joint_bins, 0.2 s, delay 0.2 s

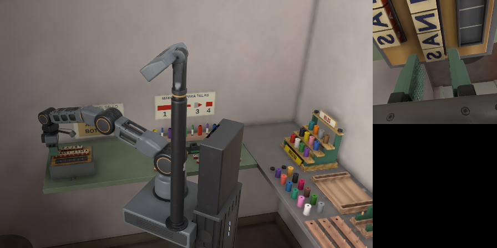R joints -4 62 42 0 75 143, 686 47 114, 0 1 -100, -66 76 1, 33. Torso joints 526. Base. Camera -564 1139 1095, 39 -79 -47, -89 -45 3

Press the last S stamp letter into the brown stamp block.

137 95 186 128 104 117 82 128 128 128 128
